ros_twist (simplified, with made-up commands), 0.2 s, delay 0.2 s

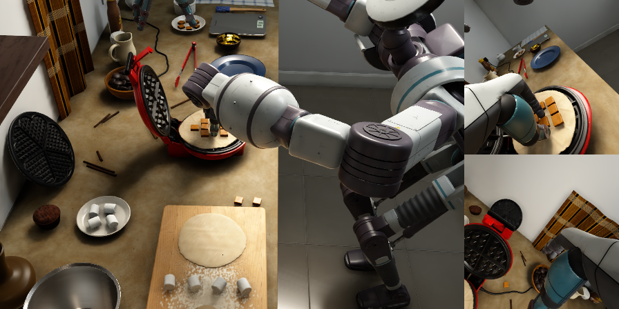R 798 -95 313, 0 0 -100, 100 0 0, 119, tips 21 -14 152, 30 130 154, 6 130 155. L 684 99 93, 0 -2 -100, 1 100 -2, 7, tips 21 -39 154, 23 -77 155, 9 -54 86. Camera 726 1212 999, -6 -74 -67, -100 9 0

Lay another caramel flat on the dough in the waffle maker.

right_twist: {linear: {x: 0.000, y: 0.000, z: 0.000}, angular: {x: 0.00, y: 0.00, z: 0.00}}
right_gripper: {position: 0.119}
right_thumb: {thumb_x: 0.000, thumb_y: 0.000, thumb_z: 0.000}
right_index: {index_x: 0.000, index_y: 0.000, index_z: 0.000}
right_middle: {middle_x: 0.000, middle_y: 0.000, middle_z: 0.000}
left_twist: {linear: {x: 0.002, y: -0.001, z: -0.019}, angular: {x: 0.00, y: 0.00, z: 0.00}}
left_gripper: {position: 0.003}
left_thumb: {thumb_x: -0.003, thumb_y: 0.009, thumb_z: 0.002}
left_index: {index_x: -0.004, index_y: -0.010, index_z: 0.002}
left_middle: {middle_x: 0.000, middle_y: 0.000, middle_z: 0.000}
